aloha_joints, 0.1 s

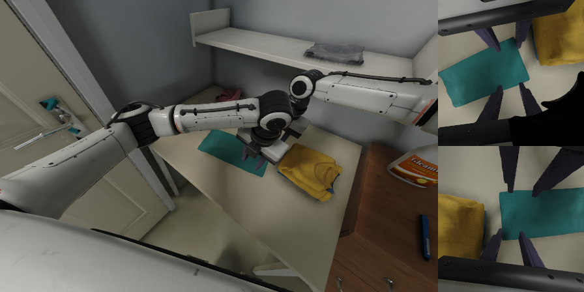R joints 95 19 -105 72 101 -72 -103, 558 -77 856, 4 11 -99, 44 89 12, 42. L joints 74 8 -77 94 62 -101 52, 461 -18 865, 22 3 -98, -46 -88 -13, 42. Torso joints 321. Base. Head 14 49. Camera 146 19 1287, 64 16 -75, 25 -97 0
[1.288, 0.138, -1.344, 1.640, 1.074, -1.767, 0.902, 0.33, 1.665, 0.332, -1.838, 1.261, 1.764, -1.263, -1.789, 0.33, 0.321, 0.000, 0.000, 0.000, 0.251, 0.851]

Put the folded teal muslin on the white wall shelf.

[1.271, 0.090, -1.333, 1.570, 1.074, -1.762, 0.967, 0.33, 1.651, 0.302, -1.837, 1.200, 1.766, -1.295, -1.897, 0.33, 0.321, 0.000, 0.000, 0.000, 0.250, 0.849]
